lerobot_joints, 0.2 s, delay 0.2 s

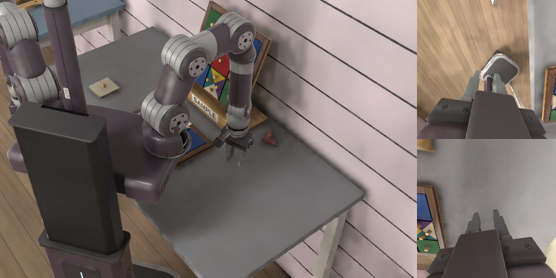R joints 35 24 51 105 -30 0 13, 277 -338 87, 0 0 -100, -30 -95 0, 32. L joints 49 23 53 108 1 -3 -24, 218 370 85, -1 -1 -100, 43 -90 0, 32. Torso joints 827. Base. Camera -965 -589 1389, 69 19 -69, 28 -96 1
{"right_j1.pos": 34.6, "right_j2.pos": 24.4, "right_j3.pos": 50.9, "right_j4.pos": 104.7, "right_j5.pos": -30.1, "right_j6.pos": -0.2, "right_j7.pos": 13.2, "right_grip.pos": 34, "left_j1.pos": 49.1, "left_j2.pos": 23.4, "left_j3.pos": 52.5, "left_j4.pos": 107.9, "left_j5.pos": 0.6, "left_j6.pos": -3.3, "left_j7.pos": -24.3, "left_grip.pos": 34, "t1.pos": 827.4, "forward.pos": 0.0, "left.pos": 0.0, "turn_left.pos": 0.0}

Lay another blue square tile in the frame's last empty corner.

{"right_j1.pos": 36.3, "right_j2.pos": 25.2, "right_j3.pos": 49.8, "right_j4.pos": 104.3, "right_j5.pos": -31.0, "right_j6.pos": 0.6, "right_j7.pos": 12.0, "right_grip.pos": 34, "left_j1.pos": 49.0, "left_j2.pos": 23.4, "left_j3.pos": 52.5, "left_j4.pos": 108.0, "left_j5.pos": 1.1, "left_j6.pos": -3.5, "left_j7.pos": -24.7, "left_grip.pos": 34, "t1.pos": 827.4, "forward.pos": 0.0, "left.pos": -0.1, "turn_left.pos": 0.0}
